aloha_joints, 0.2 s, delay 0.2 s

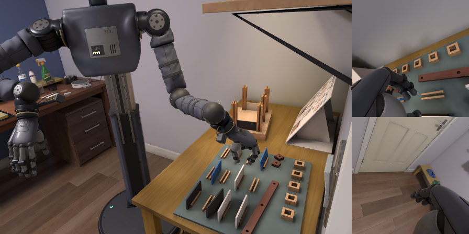R joints 55 58 -79 123 30 -71 73, 483 -208 253, 0 0 -100, 100 0 0, 96, tips 15 -12 123, 21 106 124, 4 106 125, -13 107 122, -28 104 102. L joints 13 10 13 88 -30 -91 57, 470 465 136, -14 4 -99, -21 -98 0, 25, tips 15 -26 124, 24 -67 125, 6 -66 125, -10 -40 66, -22 -39 60. Torso joints 853. Base. Camera 1176 178 664, -90 7 -42, 12 99 -9
[0.229, 0.177, 0.218, 1.529, -0.518, -1.592, 1.000, 0.26, 0.015, -0.026, 0.124, 0.024, -0.067, 0.125, 0.006, -0.066, 0.125, -0.010, -0.040, 0.066, -0.022, -0.039, 0.060, 0.966, 1.006, -1.376, 2.145, 0.516, -1.231, 1.267, 1.00, 0.015, -0.012, 0.123, 0.021, 0.106, 0.124, 0.004, 0.106, 0.125, -0.013, 0.107, 0.122, -0.028, 0.104, 0.102, 0.853, 0.000, 0.000, 0.000]

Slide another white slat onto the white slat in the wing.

[0.380, 0.229, 0.014, 1.247, -0.405, -1.379, 0.969, 0.27, 0.015, -0.026, 0.125, 0.024, -0.067, 0.125, 0.006, -0.067, 0.125, -0.010, -0.040, 0.066, -0.021, -0.039, 0.059, 0.967, 1.006, -1.376, 2.147, 0.516, -1.234, 1.268, 1.00, 0.015, -0.012, 0.123, 0.021, 0.106, 0.124, 0.004, 0.106, 0.125, -0.013, 0.107, 0.122, -0.028, 0.104, 0.102, 0.852, 0.000, 0.000, 0.000]
